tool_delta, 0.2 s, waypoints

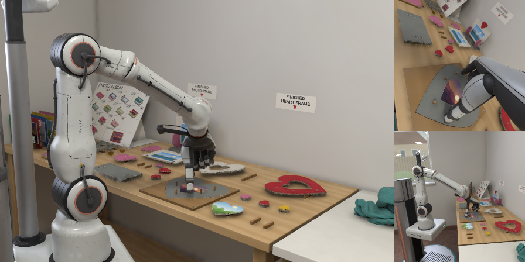R -13 492 1467, 0 100 1, 2 -1 100, 97, tips 21 -14 176, 21 148 176, 9 62 106, -14 57 93, -30 55 85. Base. Camera 1310, 0 21 98, 100 -1 0

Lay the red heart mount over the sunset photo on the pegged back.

R487499478500500500483t500515501i500489502m500500500r500500500l500500500
